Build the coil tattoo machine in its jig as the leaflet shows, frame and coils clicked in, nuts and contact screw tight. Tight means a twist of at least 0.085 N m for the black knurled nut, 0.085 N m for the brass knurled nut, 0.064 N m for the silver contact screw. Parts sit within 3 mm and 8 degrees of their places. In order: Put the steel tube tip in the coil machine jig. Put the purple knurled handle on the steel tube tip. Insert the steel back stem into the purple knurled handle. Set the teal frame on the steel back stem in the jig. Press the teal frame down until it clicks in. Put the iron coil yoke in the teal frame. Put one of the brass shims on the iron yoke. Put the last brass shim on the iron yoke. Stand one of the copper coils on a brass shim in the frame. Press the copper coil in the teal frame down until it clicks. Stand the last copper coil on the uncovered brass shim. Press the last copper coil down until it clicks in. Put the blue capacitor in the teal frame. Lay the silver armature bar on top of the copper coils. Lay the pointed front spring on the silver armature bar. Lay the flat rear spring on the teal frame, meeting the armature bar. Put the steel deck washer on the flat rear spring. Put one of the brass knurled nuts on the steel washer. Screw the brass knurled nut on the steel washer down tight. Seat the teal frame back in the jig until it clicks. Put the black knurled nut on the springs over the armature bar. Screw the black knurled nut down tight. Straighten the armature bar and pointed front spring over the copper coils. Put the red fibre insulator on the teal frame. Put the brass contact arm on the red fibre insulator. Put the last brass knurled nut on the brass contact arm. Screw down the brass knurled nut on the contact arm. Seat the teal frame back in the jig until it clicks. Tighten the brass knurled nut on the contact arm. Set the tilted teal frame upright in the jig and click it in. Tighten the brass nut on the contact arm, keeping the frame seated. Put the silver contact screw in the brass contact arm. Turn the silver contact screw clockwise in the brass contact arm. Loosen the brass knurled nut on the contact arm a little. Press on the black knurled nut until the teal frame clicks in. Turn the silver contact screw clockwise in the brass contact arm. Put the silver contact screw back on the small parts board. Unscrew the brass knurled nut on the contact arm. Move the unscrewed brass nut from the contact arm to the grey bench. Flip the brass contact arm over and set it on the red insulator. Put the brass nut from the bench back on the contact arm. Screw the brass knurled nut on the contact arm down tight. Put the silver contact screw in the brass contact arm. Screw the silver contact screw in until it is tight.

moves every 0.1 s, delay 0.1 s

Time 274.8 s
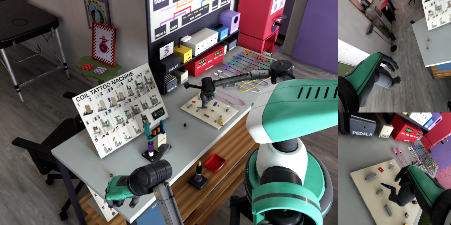C541 R543753566500600500517500599009t517529607i518564608m506543575r490540566l479539560e622684537 L467687373501600499593499463022t515471624i524435625m506435626r490460566l479460559e525689306

R497502500500492500500
R498502500500495500500
R500500500
hold
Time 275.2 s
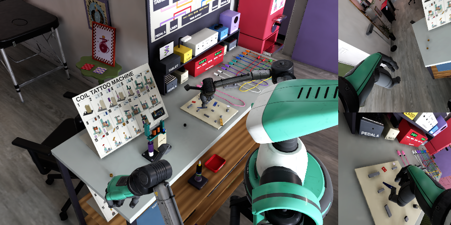C541 R542754566501600500507500600009t517529607i518564608m506543575r490540566l479539560e623683537 L467687373501600499593499463022t515471624i524435625m506435626r490460566l479460559e525689306

hold
hold
R500508500500499501500
R500516500
R500519500500499501500
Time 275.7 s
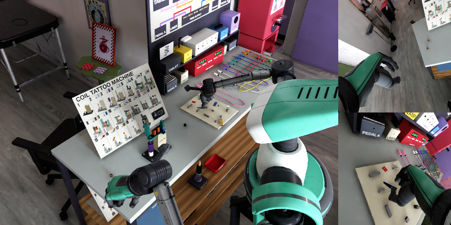C541 R542756566501600500506500600009t517529607i518564608m506543575r490540566l479539560e623683537 L467687373501600499593499463022t515471624i524435625m506435626r490460566l479460559e525689306

R500516500
R500509500
hold
R500500499
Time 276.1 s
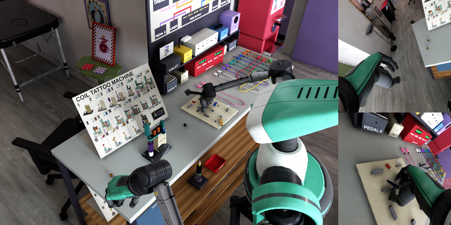C541 R542761566500600500505500600009t517529607i518564608m506543575r490540566l479539560e622683537 L467687373501600499593499463022t515471624i524435625m506435626r490460566l479460559e525689306

hold
Ri500501500
R500501500
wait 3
R500501500
Ri499500501
R500502500t500505500i500496501
hold
Ri500495500
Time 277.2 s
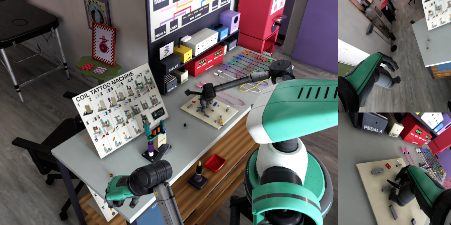C541 R542761566500600500505500600008t517530606i518564607m506543575r490540566l479539560e622683537 L467687373501600499593499463022t515471624i524435625m506435626r490460566l479460559e525689306

R500501500i500495500
Rt500501500
Rt500501500i500496501
R500502499t500502500i500496501
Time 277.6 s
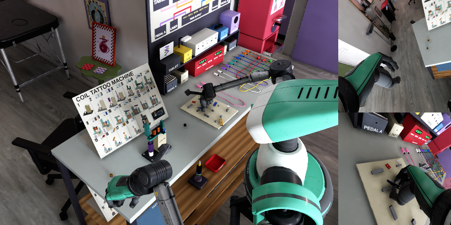C541 R542761566500600500505500600001t517535606i518558607m506543575r490540566l479539560e622683537 L467687373501600499593499463022t515471624i524435625m506435626r490460566l479460559e525689306

Rt500498500i500500501
R501502499t501501498i501498498m500500499r500500499l500500499
Rt501503497i501497497m500500497r500500497l500500497
R500501500t501505498i501495498l501500497
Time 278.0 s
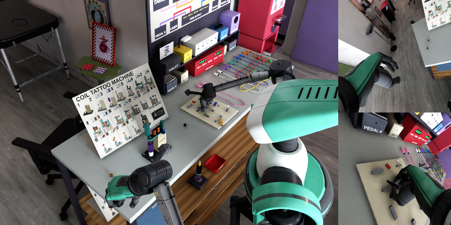C541 R542761566500600500505500600001t517534606i519557607m506543574r490540566l479539559e622683537 L468687373501600499593499463022t515471624i524435625m506435626r490460566l479460559e525689306

Ri500496499m500500497r500500497
Rm500500497r500500497l501501497
Rt500505498m500500497
R500501500t500504498m500500497r500500497l500500498
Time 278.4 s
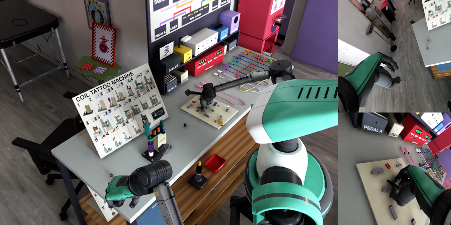C541 R542761566500600500505500600000t518535606i519557607m506543570r490540561l479539555e622683537 L467687373501600499593499463022t515471624i524435625m506435626r490460566l479460559e525689306

Rm500500497r500501497l500501498
hold
Rm500501498
R500498500
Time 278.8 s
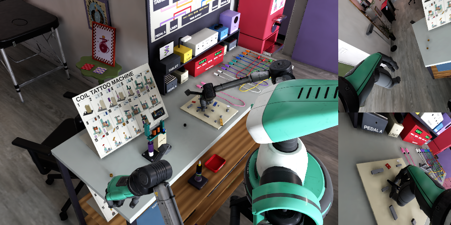C541 R542761566500600500505500600000t518535606i519557607m506544567r490541558l479540553e622683537 L467687373501600499593499463022t515471624i524435625m506435626r490460566l479460559e525689306

R500495500
R500491500
R500489500
R500485500
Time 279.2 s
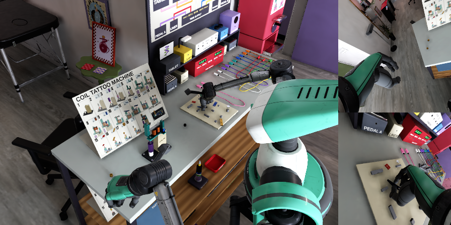C541 R542759566500600500505500600001t518535606i519557607m506544566r490541558l479541553e623683537 L467687373501600499593499463022t515471624i524435625m506435626r490460566l479460559e525689306

R500484500
R500488500
hold
hold
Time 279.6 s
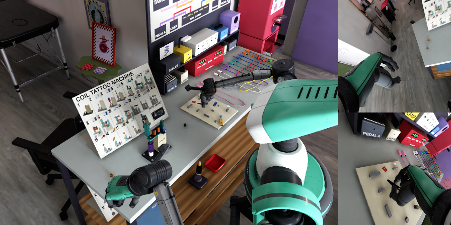C541 R542754566500600500505500600001t518535606i519557607m506544566r490541558l479541553e624683536 L467687373501600499593499463022t515471624i524435625m506435626r490460566l479460559e525689306

hold
R496491494500498500500
R491482488500495500500
R486471481499493501500
R483466476499492502500
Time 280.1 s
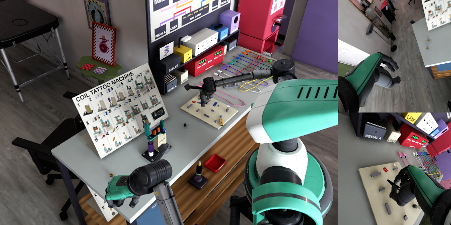C541 R540750564500600500502500600001t518535606i519557607m506544566r490541558l479541553e624682536 L467687373501600499593499463022t515471624i524435625m506435626r490460566l479460559e525689306

R480461474499491502500
R479460473499490502500
R479459472499489501500
R479460472499490501500
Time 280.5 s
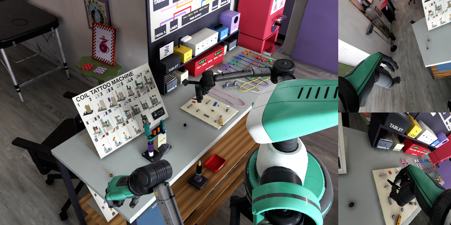C541 R531734553497600498488501599001t518535606i519557607m506544566r490541558l479541553e621683537 L467687373501600499593499463022t515471624i524435625m506435626r490460566l479460559e525689306

R477464469499490502500
R474471467499489502500
R472480464499487502500
R471488462498485503500
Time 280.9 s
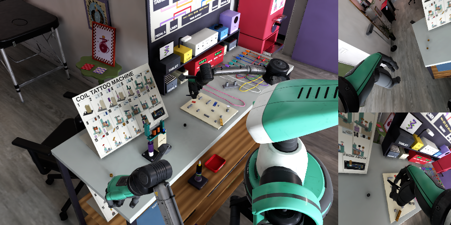C541 R523721542495600497475501597001t518535606i519557607m506544566r490541558l479541553e614684539 L468687373501600499593499463022t515471624i524435625m506435626r490460566l479460559e525689306

R469494460498484503500
R468496458498484503500
R467496458498484503500t499503499r500501500
R467496458498484504500e466503500
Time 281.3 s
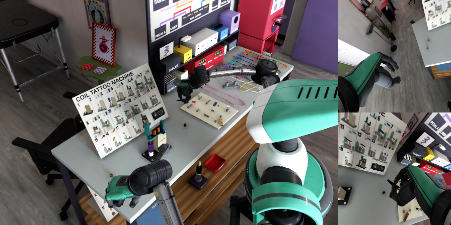C541 R510718526493600494455502589001t518535606i519557607m506544566r490541558l479541553e602686541 L468687373501600499593499463022t515471624i524435625m506435626r490460566l479460559e525689306

R468496458499484504500e466501498
R468496458499484503500e465501497
R468496458498484503500
R468497458498485503500
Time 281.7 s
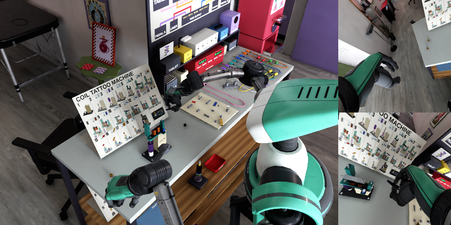C541 R496716506490599490434502575001t517535606i519557607m506544566r490542558l479541553e584687540 L468687373501600499593499463022t515471624i524435625m506435626r490460566l479460559e525689306

R468496460498485504500
R471498463499486503500
R480505474499491503500
R490512486499495502500
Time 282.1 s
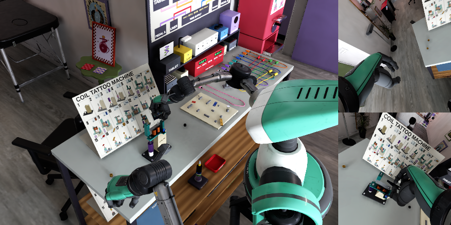C541 R483715491489598486421500561001t517535606i519557607m506544566r490542558l479541553e571689537 L467687373501600499593499463022t515471624i524435625m506435626r490460566l479460559e525689306

R497510496
hold
hold
R501500500
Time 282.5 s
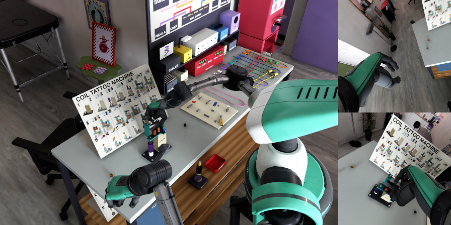C541 R482718488488598485419500559001t517535606i519557607m506544566r490542558l479541553e571690536 L467687373501600499593499463022t515471624i524435625m506435626r490460566l479460559e525689306

hold
R500500500
R500500500499501501500
R500500500498502502500
R500500500497502503500
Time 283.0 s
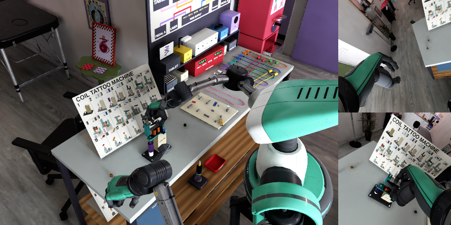C541 R482719488487598484420500559001t517535606i519557607m506544566r490542558l479541553e571690537 L467687373501600499593499463022t515471624i524435625m506435626r490460566l479460559e525689306

R500500500497502503500
R500500500497502502500
R501501500
R501503500
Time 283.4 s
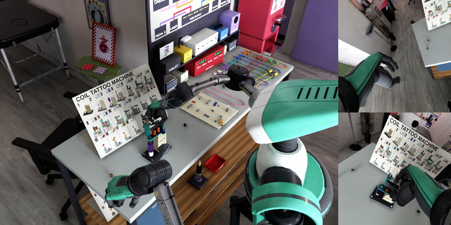C541 R481719488484597480421499562001t517535606i519557607m506544566r490542558l479541553e573690537 L467687373501600499593499463022t515471624i524435625m506435626r490460566l479460559e525689306

R500504500
hold
hold
hold
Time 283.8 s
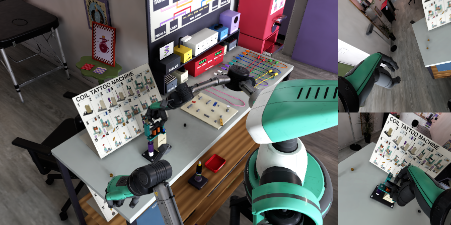C541 R481720488484597480421499562001t517535606i519557607m506544566r490542558l479541553e573691537 L467687373501600499593499463022t515471624i524435625m506435626r490460566l479460559e525689306

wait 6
R500499500500499501500
hold
hold
R500500500
R500501500
hold
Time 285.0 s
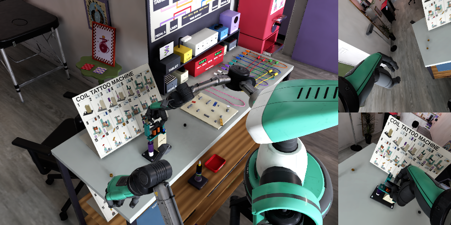C541 R481720488483597480421499561001t517535606i519557607m506544566r490542558l479541553e574691537 L467687373501600499593499463022t515471624i524435625m506435626r490460566l479460559e525689306

R500501500
R500501500
hold
hold
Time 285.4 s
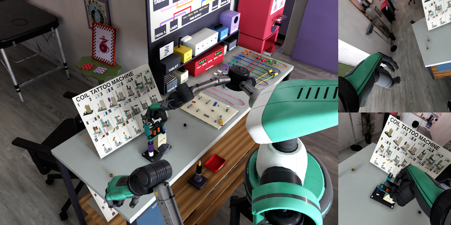C541 R481720488483597480421499561001t517535606i519557607m506544566r490542558l479541553e574691537 L467687373501600499593499463022t515471624i524435625m506435626r490460566l479460559e525689306

Rt501504498
hold
hold
hold
